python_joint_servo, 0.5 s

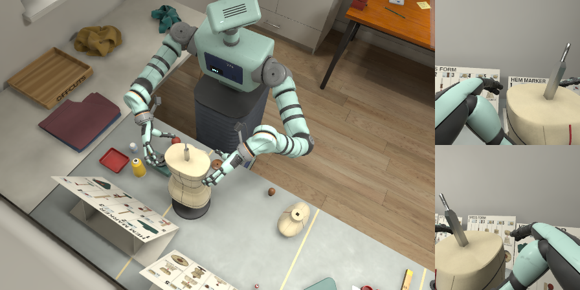R joints 81 21 -16 81 80 -83 86, 639 53 354, -7 83 -55, 99 10 2, 81, tips 13 -21 98, 18 97 101, 3 98 100. L joints 62 57 -6 100 97 -86 92, 615 211 354, 16 -77 -61, -98 -19 -1, 81, tips 11 22 97, 17 -101 97, 3 -101 98. Torso joints 175. Base. Camera 1044 446 1263, -48 -24 -85, -49 87 3
right.servo_j([1.407, 0.372, -0.286, 1.417, 1.397, -1.442, 1.507])
right.gripper.move(0.081)
right.move_thumb(0.013, -0.021, 0.098)
right.move_index(0.018, 0.097, 0.101)
right.move_middle(0.003, 0.098, 0.100)
left.servo_j([1.088, 0.994, -0.109, 1.737, 1.701, -1.507, 1.605])
left.gripper.move(0.081)
left.move_thumb(0.011, 0.022, 0.097)
left.move_index(0.017, -0.101, 0.097)
left.move_middle(0.003, -0.101, 0.098)
torso.move(0.175)
base.move(0.000, 0.000, 0.000)

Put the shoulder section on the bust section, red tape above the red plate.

right.servo_j([1.511, 0.420, -0.235, 1.357, 1.500, -1.541, 1.528])
right.move_thumb(0.013, -0.022, 0.096)
right.move_index(0.018, 0.102, 0.097)
right.move_middle(0.003, 0.101, 0.098)
left.servo_j([1.209, 1.069, -0.110, 1.644, 1.834, -1.590, 1.607])
left.move_thumb(0.012, 0.022, 0.096)
left.move_index(0.018, -0.101, 0.096)
left.move_middle(0.004, -0.101, 0.099)
